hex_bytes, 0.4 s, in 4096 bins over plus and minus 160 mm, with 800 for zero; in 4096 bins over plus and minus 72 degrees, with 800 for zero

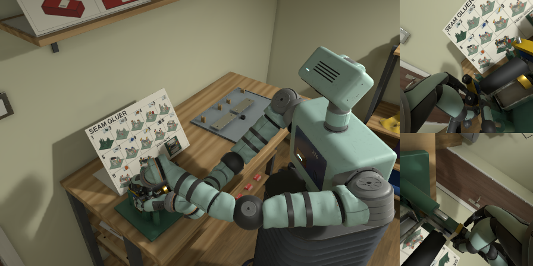R -196 842 742, -54 25 81, -83 0 -55, 21, tips 13 16 104, 13 63 105, 5 36 61. L -199 837 745, 0 100 0, 88 0 -47, 21, tips 14 -16 104, 12 -63 105, 5 -36 61. Base. Camera 992, 0 61 79, 100 0 0

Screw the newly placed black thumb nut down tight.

8057EF8096287FE790BD380080080080080080080080080081A8017F87FD800620BC38008008008008008008087FC80E800800800
